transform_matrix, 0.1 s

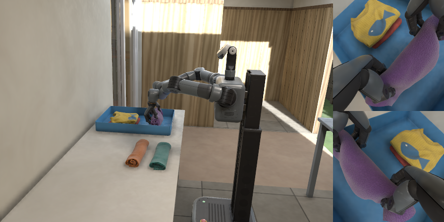R 560 -312 885, -47 -2 -88, 84 30 -45, 16, tips 18 31 123, 25 64 124, 6 64 124, -14 60 121. L 552 -142 883, -48 -2 -88, -86 23 46, 13, tips 16 -32 123, 25 -61 124, 6 -62 124, -14 -58 121. Base. Camera 215 1862 1605, 12 -95 -30, -99 -13 3
right matrix: -0.273 0.840 -0.470 0.560 0.953 0.301 -0.016 -0.312 0.128 -0.452 -0.883 0.885; gripper: 0.016; thumb: 0.018 0.031 0.123; index: 0.025 0.064 0.124; middle: 0.006 0.064 0.124; ring: -0.014 0.060 0.121
left matrix: -0.196 -0.856 -0.478 0.552 -0.972 0.234 -0.020 -0.142 0.129 0.461 -0.878 0.883; gripper: 0.013; thumb: 0.016 -0.032 0.123; index: 0.025 -0.061 0.124; middle: 0.006 -0.062 0.124; ring: -0.014 -0.058 0.121
base: 0.000 0.000 0.000

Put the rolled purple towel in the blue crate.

right matrix: -0.267 0.819 -0.508 0.547 0.953 0.302 -0.015 -0.312 0.141 -0.488 -0.861 0.872; gripper: 0.002; thumb: 0.018 0.039 0.121; index: 0.025 0.060 0.124; middle: 0.006 0.063 0.124; ring: -0.014 0.060 0.120
left matrix: -0.191 -0.839 -0.509 0.538 -0.972 0.234 -0.020 -0.142 0.136 0.491 -0.861 0.870; gripper: 0.000; thumb: 0.018 -0.040 0.121; index: 0.025 -0.057 0.123; middle: 0.006 -0.060 0.123; ring: -0.014 -0.057 0.121
